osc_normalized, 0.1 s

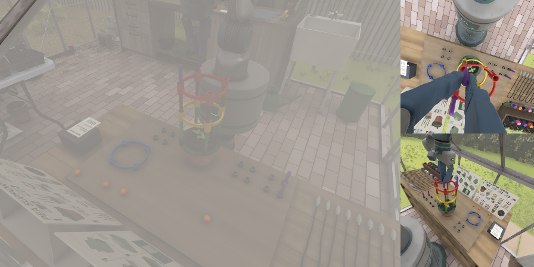R 359 101 1252, 0 2 -100, -23 97 2, 10. Base. Camera 885 570 1533, -57 -49 -66, -68 73 4

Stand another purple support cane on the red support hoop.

[0.008, -0.006, -0.006, -0.012, 0.010, 0.000, 0.99, 0.000, 0.000, 0.000]
